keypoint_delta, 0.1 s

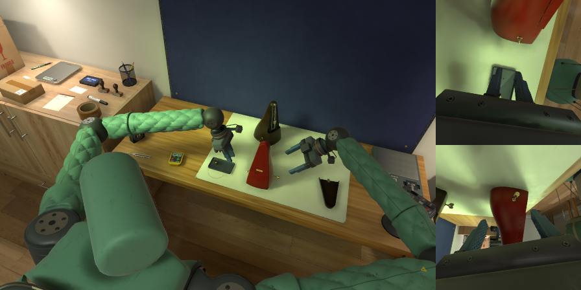R 296 873 826, -70 71 12, 1 17 -99, 85. L 56 916 894, 36 92 -13, -36 0 -93, 24. Base. Camera 999, 0 69 73, 100 0 0

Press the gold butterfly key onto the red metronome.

R482447537495523459560528471 L499484503451516520451515520 B500500500
